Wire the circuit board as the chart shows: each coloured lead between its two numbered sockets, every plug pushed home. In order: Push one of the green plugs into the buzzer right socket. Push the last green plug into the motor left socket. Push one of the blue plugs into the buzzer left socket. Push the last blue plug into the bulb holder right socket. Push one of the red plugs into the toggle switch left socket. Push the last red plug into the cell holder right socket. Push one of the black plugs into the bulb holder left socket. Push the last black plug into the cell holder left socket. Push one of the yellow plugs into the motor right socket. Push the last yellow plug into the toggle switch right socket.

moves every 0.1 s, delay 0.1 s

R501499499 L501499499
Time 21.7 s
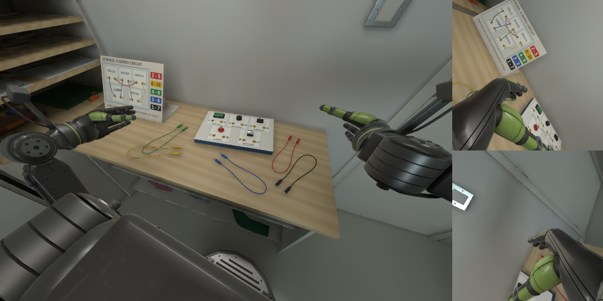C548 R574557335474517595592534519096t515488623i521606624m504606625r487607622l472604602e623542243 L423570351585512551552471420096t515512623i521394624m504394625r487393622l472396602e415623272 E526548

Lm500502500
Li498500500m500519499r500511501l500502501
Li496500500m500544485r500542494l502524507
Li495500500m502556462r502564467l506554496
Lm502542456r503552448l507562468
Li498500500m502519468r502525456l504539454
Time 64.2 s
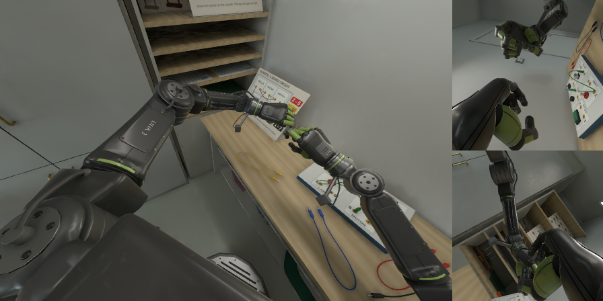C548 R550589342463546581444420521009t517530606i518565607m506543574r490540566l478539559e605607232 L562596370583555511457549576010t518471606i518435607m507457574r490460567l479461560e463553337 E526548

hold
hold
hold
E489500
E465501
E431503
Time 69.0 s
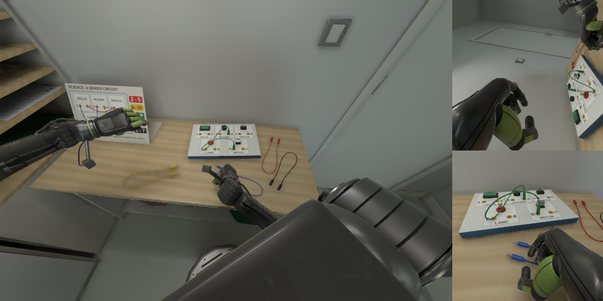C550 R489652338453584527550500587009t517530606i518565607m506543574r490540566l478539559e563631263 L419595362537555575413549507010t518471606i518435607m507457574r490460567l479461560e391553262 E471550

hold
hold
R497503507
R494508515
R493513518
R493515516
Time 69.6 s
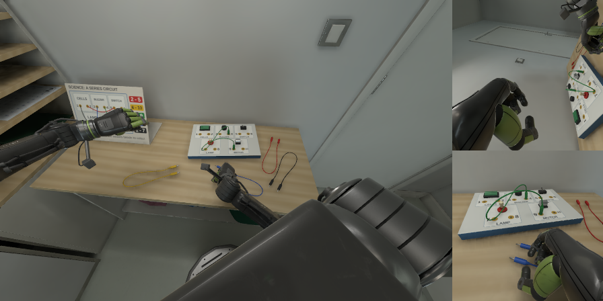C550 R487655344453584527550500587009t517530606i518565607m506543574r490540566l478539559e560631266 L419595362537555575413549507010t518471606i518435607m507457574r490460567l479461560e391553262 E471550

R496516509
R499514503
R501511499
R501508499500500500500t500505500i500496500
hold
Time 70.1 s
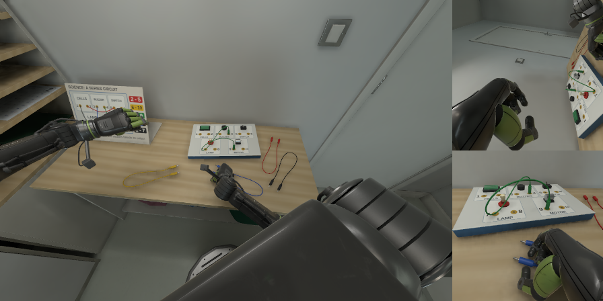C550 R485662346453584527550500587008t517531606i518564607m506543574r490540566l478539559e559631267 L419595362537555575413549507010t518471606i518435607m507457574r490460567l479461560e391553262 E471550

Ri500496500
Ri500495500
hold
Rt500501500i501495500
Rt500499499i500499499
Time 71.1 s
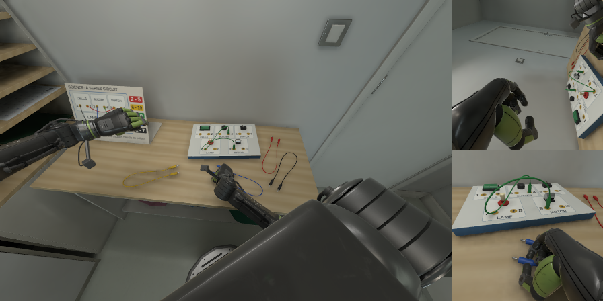C550 R486662347453584527550500587000t518535605i519557607m506543571r490540563l479539557e558631267 L419595362537555575413549507010t518471606i518435607m507457574r490460567l479461560e391553262 E471550

Rm500500497
Rt501507497i501493497m500500497r500500497
Rm500500497r500501497l500500498
hold
Rm500500497r500501497l500501498
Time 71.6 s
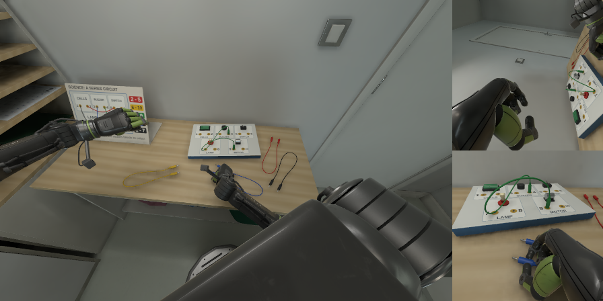C550 R486662347453584527550500587000t518536606i519557607m506544566r490541558l479539553e558631267 L419595362537555575413549507010t518471606i518435607m507457574r490460567l479461560e391553262 E471550

hold
R500499499e502499503
R500493499501499500500m500501498r500501499l500501499
R500485500503498499500t501506497i501494497
R501475502505497498500t500503498i500496498
R501467505508495497500t500502499i500497499r499501500l500501500
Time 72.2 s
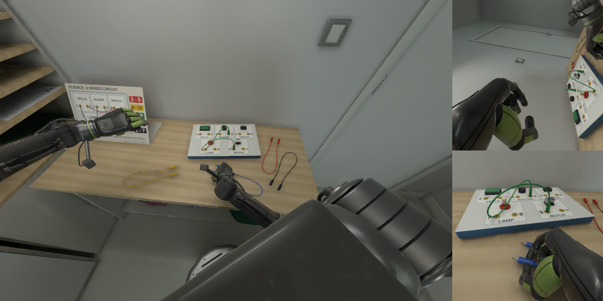C550 R486657347453583529548496588000t518536606i519557608m506545563r490542557l479541551e560631268 L419595362537555575413550507010t518471606i518435607m507457574r490460567l479461560e391553262 E471550

R501459512514491495500m500500501e512496518
R501454518519488492500m500500502l500500501e517493526
R502455523521486489500r500500501
R502461526522486486500
R502469529523486483500
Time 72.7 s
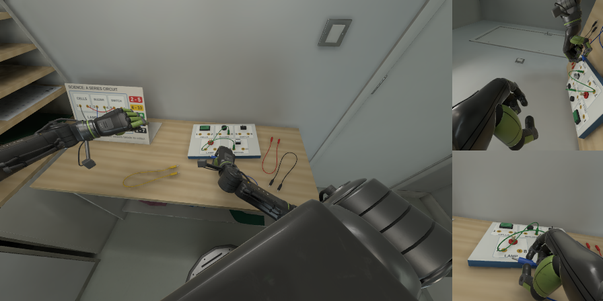C550 R486634358459578547524460588001t518535606i518557608m506545565r490542557l478541552e568627281 L419595362537555575413549507010t518471606i518435607m507457574r490460567l479461560e391553262 E471550

R501476531522486480500t501505499i501495498
R501483534522487477500t501506498i501495497m500500499r500501499e515481535
R502487535521487474500i501494497l500500499e513478536
R502492535518488472500t500507497i501493496e510478534
R501496534516489470500t501508496m500500499r500500499l500501499e506479533
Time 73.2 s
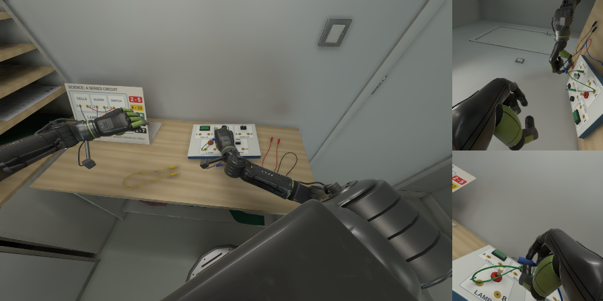C550 R488626377479570568477429566000t518535606i518557608m506545564r490543557l478541551e575617299 L419595362537555575413549507010t518471606i518435607m507457574r490460567l479461560e391553262 E471550

R501498533513490469500i502492496e502478532
R501500533510491469500e499477531
R501501534507492467500e494475532
R501503534505493465500e490474533
R500506534502493465500
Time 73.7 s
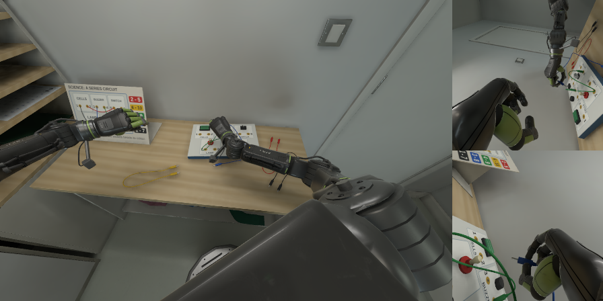C550 R489626397508561579429448547000t518535606i520557608m506545563r490543556l478542551e573604316 L419595362537555575413549507010t518471606i518435607m507457574r490460567l479461560e391553262 E471550

R500510533500494466500
R500516528498496469500
R500522520496497474500
R500523512496498481500
R500521506497498488500
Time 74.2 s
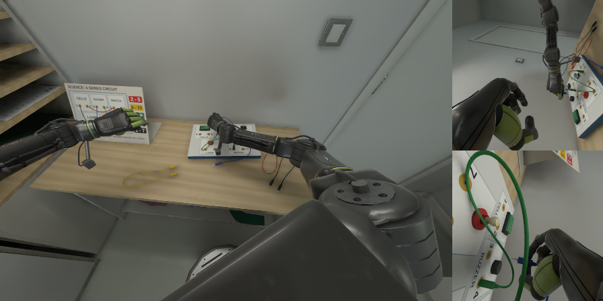C550 R490636410533553578410493543000t518535606i520557608m506545563r490543556l478542551e562596326 L419595362537555575413549507010t518471606i518435607m507457574r490460567l479461560e391553261 E471550

R500517501498499494500
R500510499499500497500t500507496i500493496
R500505498t500504498i500495498
Ri500496498
R500499499m500500501r500500501l501499501
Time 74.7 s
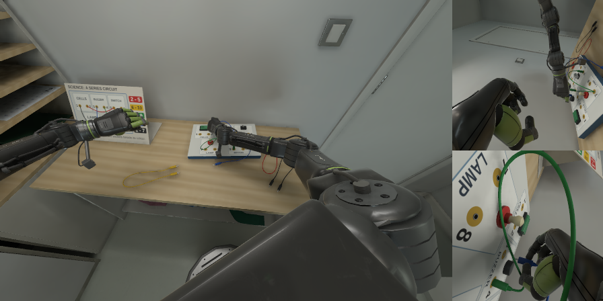C550 R490642411536552578409500542000t518535606i519557608m506545563r490543556l478542551e559597326 L419595362537555575413549507010t518471606i518435607m507457574r490460567l479461560e391553261 E471550

hold
Rm500500502
hold
R500498499
hold
hold
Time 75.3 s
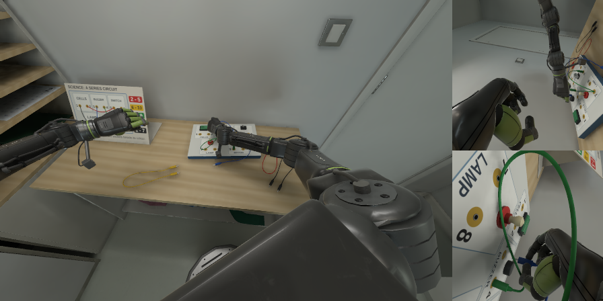C550 R490642411536552577409500542000t518535606i519557608m506545565r490543557l478541552e559597326 L419595362537555575413549507010t518471606i518435607m507457574r490460567l479461560e391553261 E471550

R500503500501500502500
R500508500502500504500
R500509499501500504500
R500506498
R500504499
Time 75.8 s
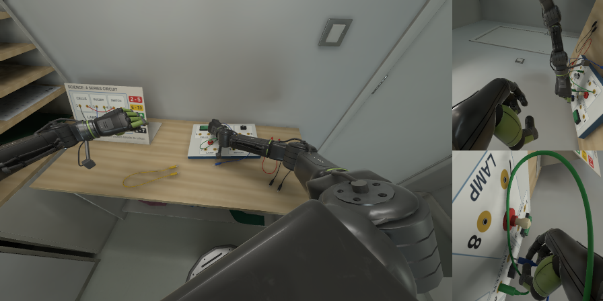C550 R490645411533553578409495542000t518535606i519557608m506545565r490543557l478541552e559600324 L419595362537555575413549507010t518471606i518435607m507457574r490460567l479461560e391553261 E471550

R500504499
R500503498
hold
hold
hold
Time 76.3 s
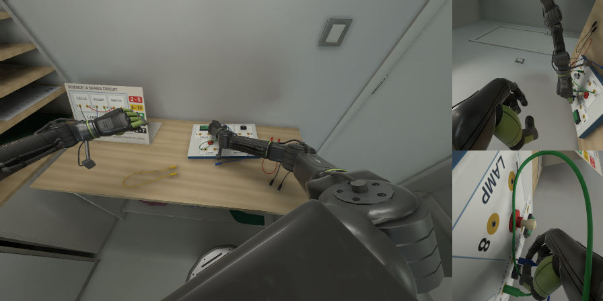C550 R490647411533553578409495542000t517535606i519557608m506545565r490543557l478541552e558600324 L419595362537555575413549507010t518471606i518435607m507457574r490460567l479461560e391553261 E471550

hold
R500500499i501495497r500499501l500500501
Rt501508497i501492496
R501501498t501510495i501490494m500500499r500500499l500501500
R501502499t502512494i502489494
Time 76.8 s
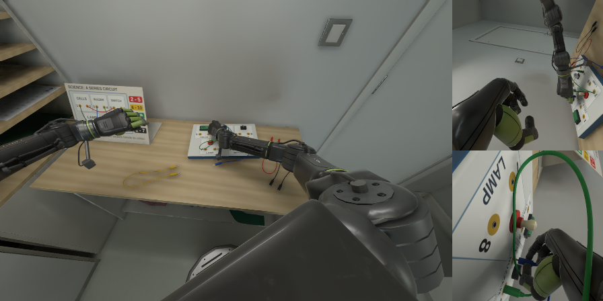C550 R490647411533553578409495542000t517535606i518557608m506545565r490542558l478541553e558600324 L419595362537555575413549507010t518471606i518435607m507457574r490460567l479461560e391553261 E471550

R501503499t502514493i503487492m500500498l500501499
R501504499t502515492i503486491r500501499
R501506499t503517490i504484489
R501508499t504518489i504482488
R501507498l501500499
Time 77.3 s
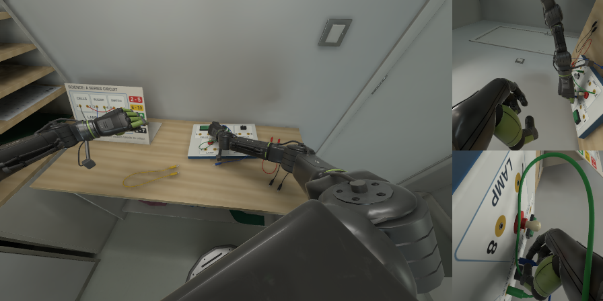C550 R490648412533552578409495542000t516536606i518557608m506544563r490543556l478542552e557601324 L419595362537555575413549507010t518471606i518435607m507457574r490460567l479461560e391553262 E471550

R502509498t504518489m500501500
R502510499
R502511498
R501511498
R501511498
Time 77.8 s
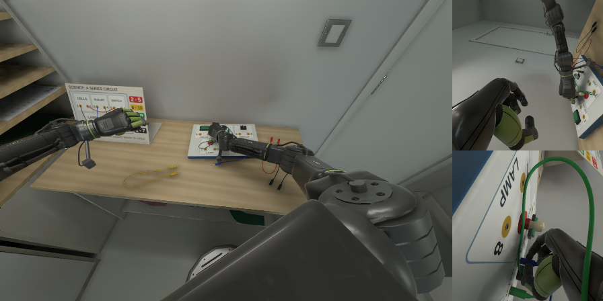C550 R490650412533552578409495542000t515536605i518557608m506545563r490543556l478542551e556602324 L419595362537555575413549507010t518471606i518435607m507457574r490460567l479461560e391553262 E471550

R501508498
R501508498
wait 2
R501504498
R501500498i504483488
R501499498t505512494i503489492m500499502r500499502l500499501
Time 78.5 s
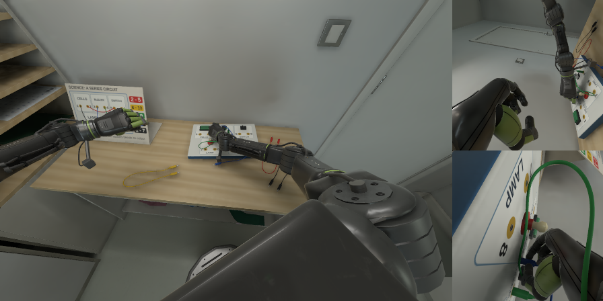C550 R490650412533553578409495542000t515536605i518557608m506545563r490543556l478542551e557602324 L419595362537555575413549507010t518471606i518435607m507457574r490460567l479461560e391553262 E471550

Rt503501500i500501497m500498507r500496504l500499502
Rt502492502i499509499m500499507r500498508l501497506
Rt501490503i496510500m500499508r500499507l501498507
Rt501489502i497510501m500500506r500500505
Rt501492499i499504500l500500503
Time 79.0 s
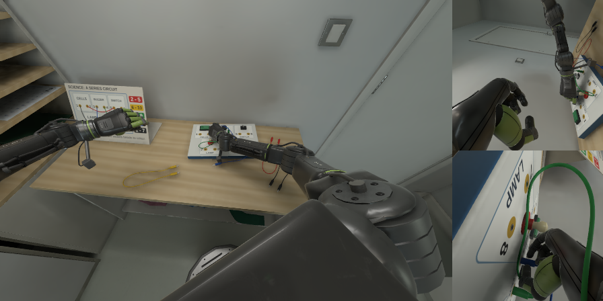C550 R490651411533553578409495542010t517529608i518565608m506543572r490540564l479539557e557602323 L419595362537555575413549507010t518471606i518435607m507457574r490460567l479461560e391553261 E471550

Rr500500501l500500502
R500496498i500499500e499496503
R498488495
R497479490500499500500t500501500
R496469485499497500500t500503500
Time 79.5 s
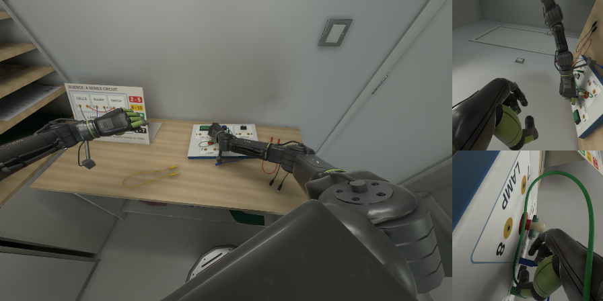C550 R490648409533553578409495542017t518523606i517567608m506543574r490540566l479539560e559600324 L419595362537555575413549507010t518471606i518435607m507457574r490460567l479461560e391553261 E471550

R496462481498496500500
R497456476496494500500t500503500
R498455471494492501500
R501461463493488501500
R503472455491486501500t500504500i501495500
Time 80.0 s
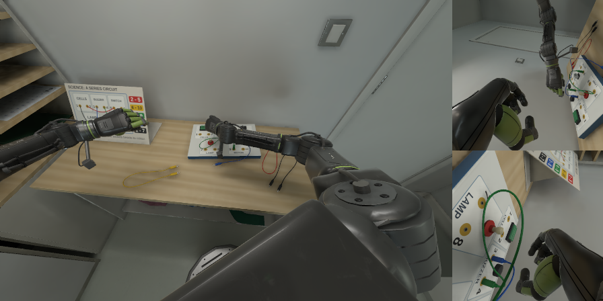C550 R488628397523558578405497531014t518527606i517567608m506543574r490540566l479539560e573590326 L419595362537555575413549507010t518471606i518435607m507457574r490460567l479461560e391553261 E471550

R504488450490485500500e530478497
R503504449490485500500i501495500
R503521455491487500500t500502500i500497500
R502533463493489500500t500502500
R501539473495492500500t500502500
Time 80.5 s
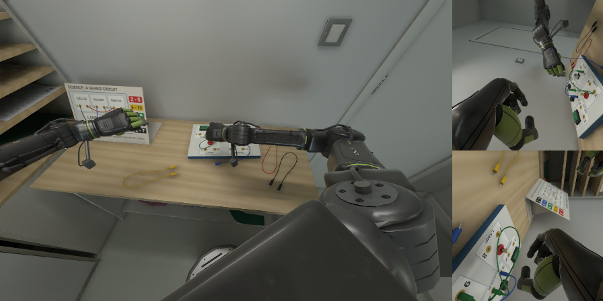C550 R489629372504570571400500506006t518531606i518562608m507543574r490540566l479539560e585584323 L419595362537555575413549507010t518471606i518435607m507457574r490460567l479461560e391553262 E471550

R501538483496495500500t500500499i500498499m500500499
R501533490497496500500t500504498i501494498m500500497r500500498l500500498
R501526494t500501500i500499500m499500500r499500500l500500499
R500518496500499500500t500504499i500497499m500500499r500500499l500500498
R500510498t500499501i500503501m500500502r500500501l500500501
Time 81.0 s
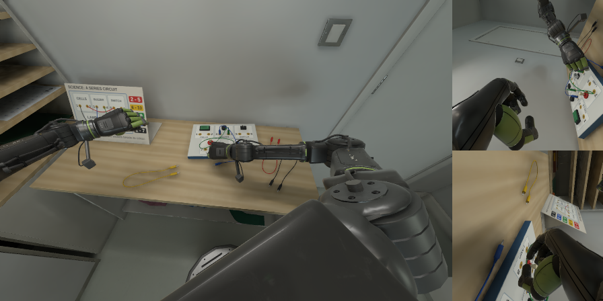C550 R489647366499574567400500498002t518534605i518558607m506543573r490540565l479539559e585590319 L419595362537555575413549507010t518471606i518435607m507457574r490460567l479461560e391553262 E471550

R500504499r500500501
hold
hold
hold
R498507503499499500500
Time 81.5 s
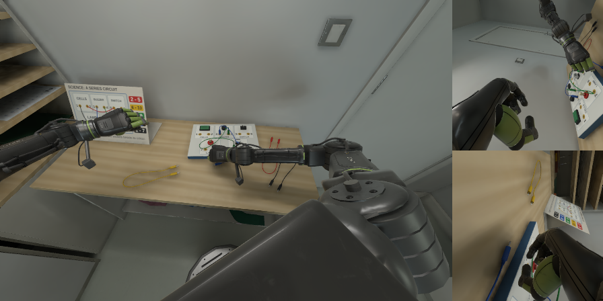C550 R489649366498574567400500498003t518533606i519560607m506543574r490540566l479539559e585591319 L419595362537555575413549507010t518471606i518435607m507457574r490460567l479461560e391553262 E471550

R497515507
R498519505
R500519501
R500515499
R500511499
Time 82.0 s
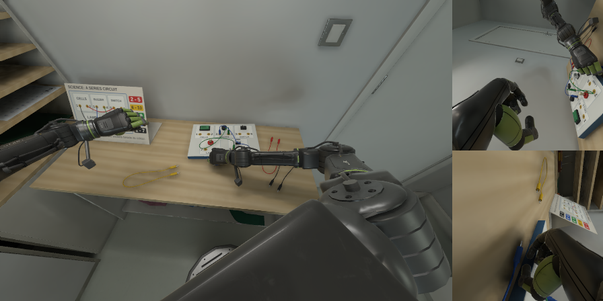C550 R488659368498575567400500497003t518533606i519560607m506543574r490540566l479539559e582595318 L419595362537555575413549507010t518471606i518435607m507457574r490460567l479461560e391553261 E471550

R500507497
R500502495
R500499492
R500499488
R500499484
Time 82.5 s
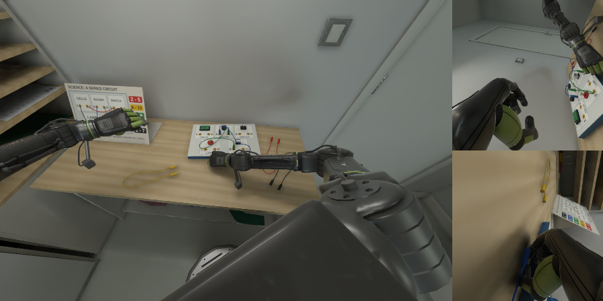C550 R488661365498575567400500497004t518533606i519560607m506543574r490540566l479539559e582597316 L419595362537555575413549507010t518471606i518435607m507457574r490460567l479461560e391553262 E471550

R500499482
R500499483
R500499484
R500498487
R501497491t500496500i499504500e501498501
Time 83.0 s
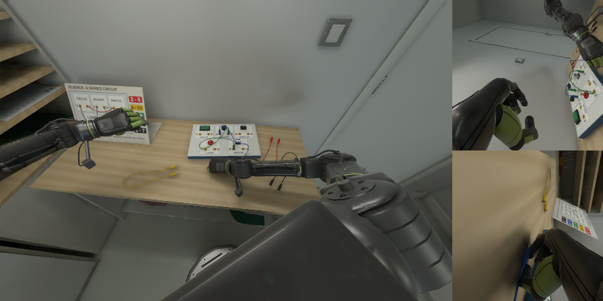C550 R488661357498574567400500497004t518533606i519560607m506543574r490540566l479539559e584599313 L419595362537555575413549507010t518471606i518435607m507457574r490460567l479461560e391553262 E471550

R500490496498502500500
R500483501496505499500
R500477502492510500500
R501475501487516501500
R503480499481522503500
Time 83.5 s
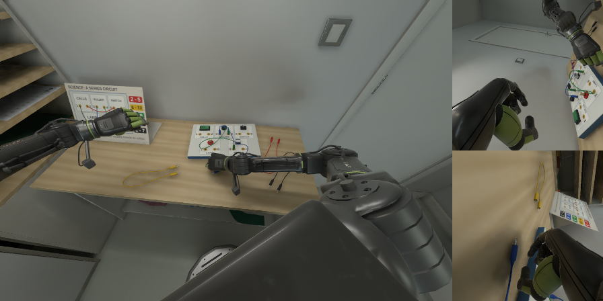C550 R489654356505580560400500508009t518529606i518564608m506543574r490540566l479539559e584596316 L419595362537555575413549507010t518471606i518435607m507457574r490460567l479461560e391553262 E471550

R504489496478526505500
R505495494477528507500
R505497493477528510500
R505497493479528513500
R506497493480529515500
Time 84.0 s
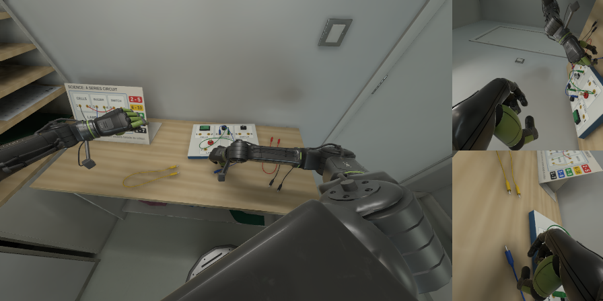C550 R492650352509599513419500559009t518529606i518564608m506543574r490540566l479539560e582597316 L419595362537555575413549507010t518471606i518435607m507457574r490460567l479461560e391553262 E471550

R507497493482529516500
R506497493484528517500e513502488
R506497492487528520500
R506498492489528521500
R505499492491526520500
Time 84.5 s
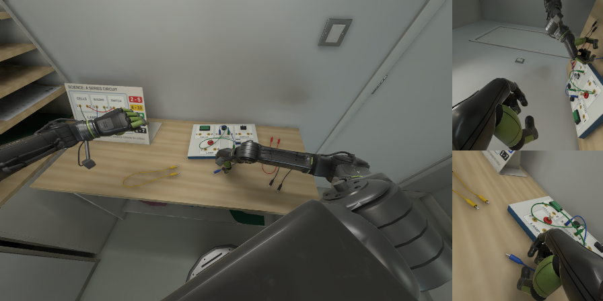C550 R494649348473596488460500592009t518529606i518564608m506543574r490540566l479539560e590599307 L419595362537555575413549507010t518471606i518435607m507457574r490460567l479461560e391553262 E471550

R505499493494522518500
R504503494496518515500
R502506496498514511500
R500507498499509507500
R500506498500505504500
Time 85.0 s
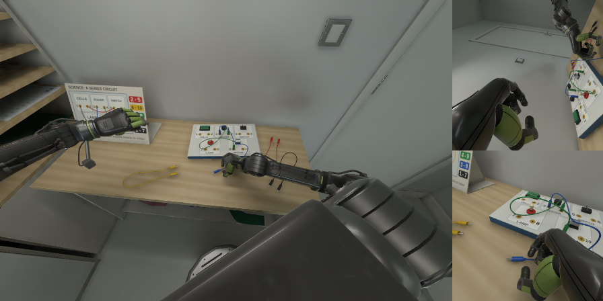C550 R494651346447585493489501599009t518529606i518564608m506543574r490540566l479539559e594605296 L419595362537555575413549507010t518471606i518435607m507457574r490460567l479461560e391553262 E471550

hold
hold
R500499499
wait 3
R495501502500494500500
R490504505500488500500
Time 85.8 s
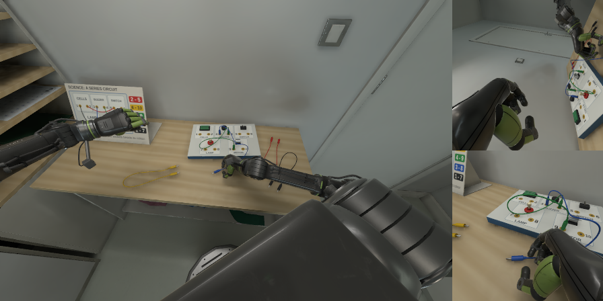C550 R494652346446584494489500599009t518529606i518564608m506543574r490540566l479539559e594606296 L419595362537555575413549507010t518471606i518435607m507457574r490460567l479461560e391553262 E471550

R487506508500484500500
R487507509500483501500
R489509508500484501500
R492512505500486500500
R496513503501491500500
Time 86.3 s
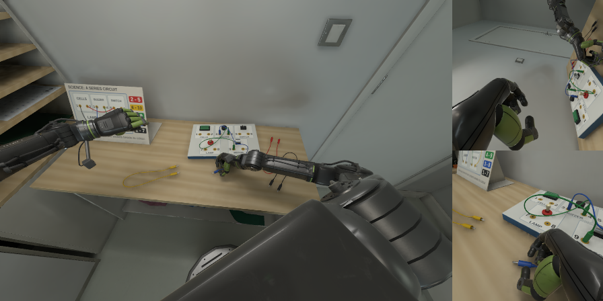C550 R488657349450584479462501592009t518529606i518564608m506543574r490540566l479539560e590600307 L419595362537555575413549507010t518471606i518435607m507457574r490460567l479461560e391553262 E471550

R499512500
R500509498
R500506498500500500500t500505500i501495500
R500502499
hold
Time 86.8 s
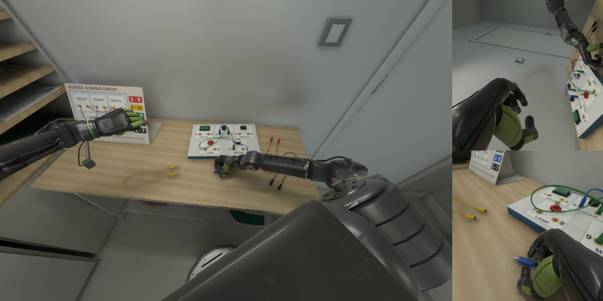C550 R487662350451584476456500590006t518531606i518562608m506543574r490540566l479539559e588601308 L419595362537555575413549507010t518471606i518435607m507457574r490460567l479461560e391553262 E471550

Ri500495500
Rt500501500i500495500
Rt500498500i499500500
Rt500502499i501497499m500500499
Rt500506497i501494497m500500497r500500497l501500497
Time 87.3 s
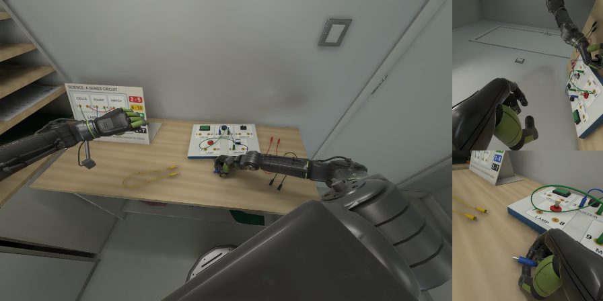C550 R487662350451584477457500590002t518533606i518558608m506543574r490540566l478539559e588601308 L419595362537555575413549507010t518471606i518435607m507457574r490460567l479461560e391553262 E471550

Rt501508496i502492496
Rm500500497
Rt501507497i501493497m500500497r500500497l501500497
Rm500500497
Rm500500497r500500497
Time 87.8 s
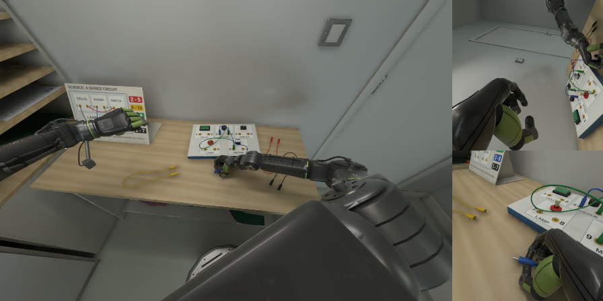C550 R487662350451584477456500590000t518535606i519556607m506544570r490540562l479539556e588601308 L419595362537555575413549507010t518471606i518435607m507457574r490460567l479461560e391553262 E471550

R500499499i501493496m500500497r500501497l500500498
R500493499500499501500
R500485499502498502500m500500497r500501497l500501498
R499473501505497504500t500505498i501495498m500500497l500501498
R499465502508495506500t500503499i501497499r500501498
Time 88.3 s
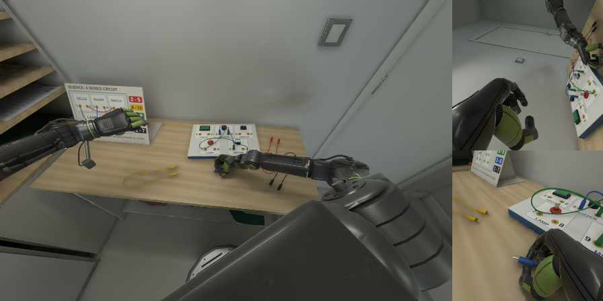C550 R487660350450584477455498589000t518535606i519556607m507544566r490541559l479540553e589599308 L419595362537555575413549507010t518471606i518435607m507457574r490460567l479461560e391553262 E471550

R499456505514491509500m500501499r500502499l500501499
R498450508519488511500l500501500 L501500498500499499500
R497453512524487512500i500496498m500501501r500501501 L508504494499496496500
R497460514529487511500t500504498i500495497r499500500 L517510488497493491500
R497469514533486508500t501505497m500500499 L526516482495490487500
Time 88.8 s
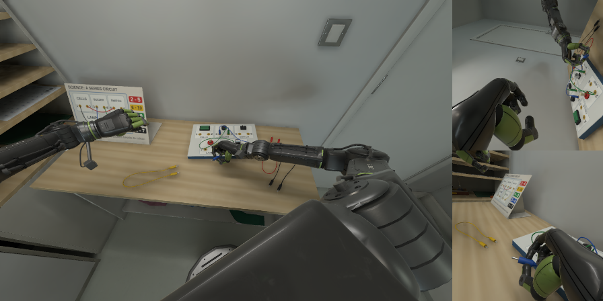C550 R486637355440579491444466575001t517534606i519557608m507545564r490543557l478541552e596589311 L421596361537554575415552505010t518471606i518435607m507457574r490460567l479461560e390553260 E471550

R497476515536486505500t501506497i501494497 L534520478495487484500
R496484517537487502500t501507497i501493497r500501499l500501499 L541524474494485482500
R496491517537488498500i502493496 L544527472494485481500e490550470
R496496516538490493500 L542525473495487482500e499557473
R496498516538491490500t501508496 L537521476496489485500e507559476
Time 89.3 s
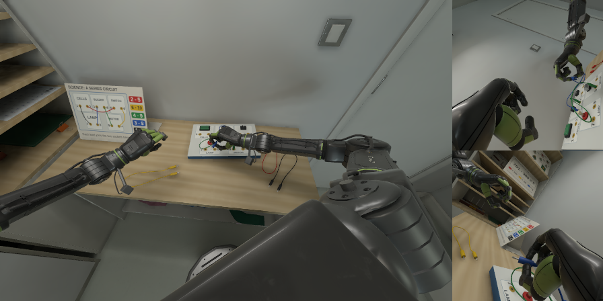C550 R484626367433569529432428516001t518534606i519556608m507544563r490543556l478542551e594585316 L442610349534551579439576477010t518471606i518435607m507457574r490460567l479461560e382575243 E471550

R496500516536492486500 L529516481497491488500e511552478
R496503516534493482500t501506497i500494497 L522513485498493491500e513542482
R496506516532495478500i500495498m500501499 L516509489499495494500
R496510515530496476500t500503499i499497499m500501500 L510506493499497496500
R496516513525497477500t501503499m500500501l501499501
